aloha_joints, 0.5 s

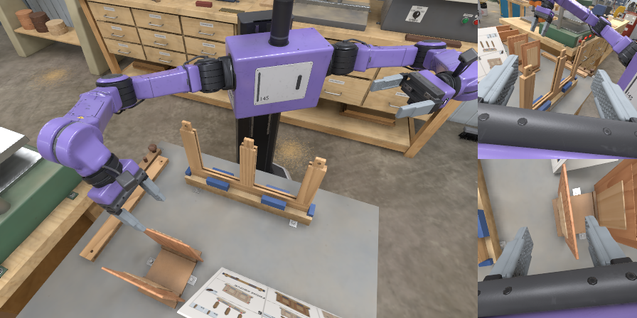R joints 115 77 84 82 74 114 -85, 520 -450 266, 23 35 -91, 83 -55 0, 68. L joints 103 79 95 115 157 65 -86, 427 145 404, 0 -100 -7, -100 0 0, 94. Torso joints 690. Base. Camera 806 -303 752, -62 13 -78, 22 98 -1
[1.796, 1.375, 1.660, 2.000, 2.736, 1.133, -1.509, 0.99, 2.009, 1.344, 1.473, 1.432, 1.298, 1.991, -1.480, 0.72, 0.690, 0.000, 0.000, 0.000]

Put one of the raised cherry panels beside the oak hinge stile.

[1.796, 1.375, 1.660, 2.000, 2.736, 1.133, -1.509, 1.00, 1.969, 1.349, 1.466, 1.463, 1.334, 1.916, -1.435, 0.72, 0.690, 0.000, 0.000, 0.000]
